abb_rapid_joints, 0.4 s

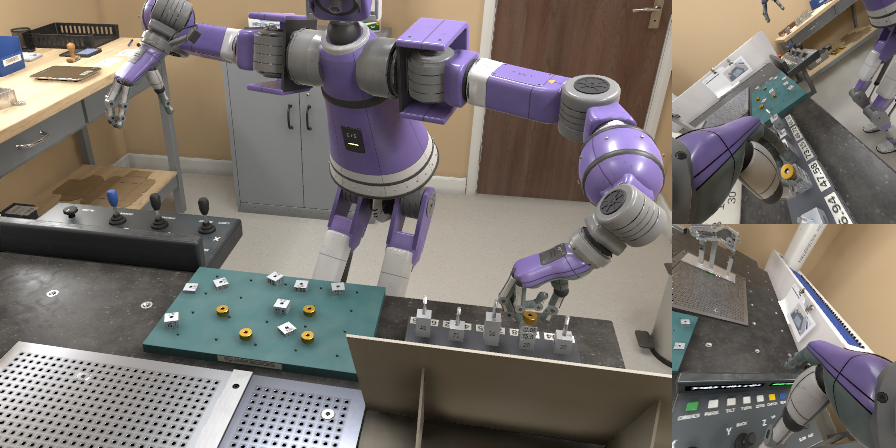R joints 125 96 -70 143 80 -92 61, 350 -332 272, 0 0 -100, 95 -30 0, 96, tips 15 -12 123, 21 106 124, 4 106 125, -13 107 122. L joints 104 86 -92 69 132 -79 -97, 390 511 91, 0 -1 -100, -32 95 -1, 27, tips 15 -26 124, 24 -68 125, 6 -68 125, -10 -40 66. Torso joints 441. Camera 1225 640 695, -76 -44 -48, -50 87 -1
T_ROB_R: MoveAbsJ [124.9,96.4,-69.9,142.8,80.1,-91.9,61.3], vmax, fine, tool0;
T_ROB_R: g_MoveTo 96.0;
T_ROB_R: Set_thumb [15.0,-12.0,123.1];
T_ROB_R: Set_index [21.1,105.6,124.2];
T_ROB_R: Set_middle [4.0,106.3,125.3];
T_ROB_R: Set_ring [-12.5,106.7,121.6];
T_ROB_L: MoveAbsJ [103.7,86.2,-91.9,68.9,132.1,-79.5,-96.8], vmax, fine, tool0;
T_ROB_L: g_MoveTo 27.4;
T_ROB_L: Set_thumb [15.2,-25.5,124.0];
T_ROB_L: Set_index [24.0,-68.2,125.0];
T_ROB_L: Set_middle [6.4,-67.6,125.1];
T_ROB_L: Set_ring [-10.1,-40.2,66.1];
Set_torso [441.1];

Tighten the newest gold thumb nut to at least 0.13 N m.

T_ROB_R: MoveAbsJ [125.0,96.5,-69.9,142.9,80.2,-91.9,61.2], vmax, fine, tool0;
T_ROB_L: MoveAbsJ [102.5,91.1,-91.5,76.0,132.1,-69.7,-85.6], vmax, fine, tool0;
T_ROB_L: g_MoveTo 27.3;
T_ROB_L: Set_thumb [15.4,-24.9,124.0];
T_ROB_L: Set_index [23.8,-67.9,125.0];
T_ROB_L: Set_middle [6.4,-68.2,125.1];
T_ROB_L: Set_ring [-10.1,-40.8,65.4];
